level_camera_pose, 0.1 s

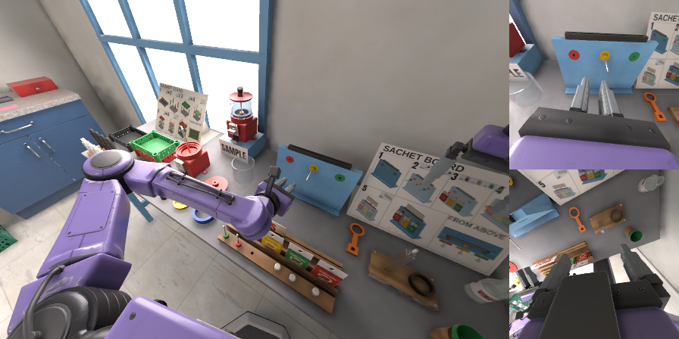R 407 261 209, 0 100 0, 71 0 -70, 94. L 105 406 356, 54 35 77, 78 12 -61, 22. Base. Camera 607, 0 69 72, 100 0 0
R602565302500600500571500430094 L526601339554535577578512439022 B500500500

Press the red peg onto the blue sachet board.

L517604333539566564585501447022
